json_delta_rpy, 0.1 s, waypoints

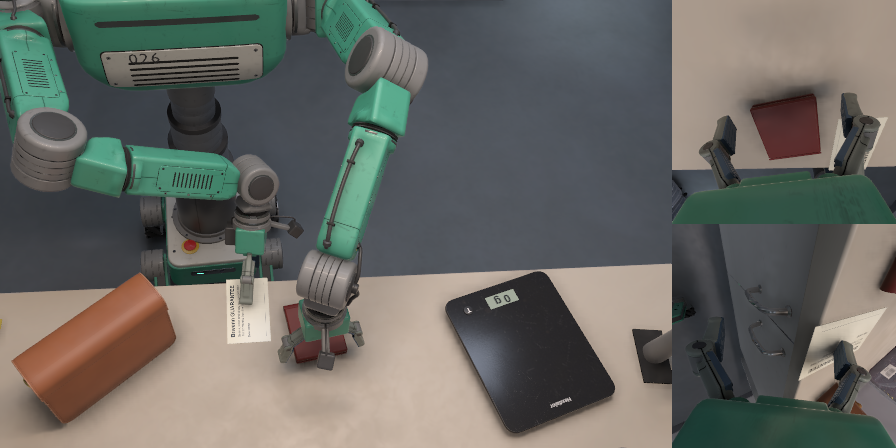R 483 85 867, 50 -10 -86, 84 -17 51, 116. L 660 191 942, 9 1 -100, 10 -100 0, 113. Base. Camera 1109 59 2060, -52 15 -84, 16 98 8

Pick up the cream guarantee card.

{"right": {"position": {"x": -26.0, "y": 2.1, "z": -2.0}, "rotation": {"roll": 0.3, "pitch": 0.6, "yaw": -0.1}}, "left": {"position": {"x": -0.4, "y": -0.3, "z": 0.3}, "rotation": {"roll": 0.1, "pitch": -0.2, "yaw": 0.0}}, "base": {"forward": -0.1, "left": -0.8, "turn_left": 0.0}}
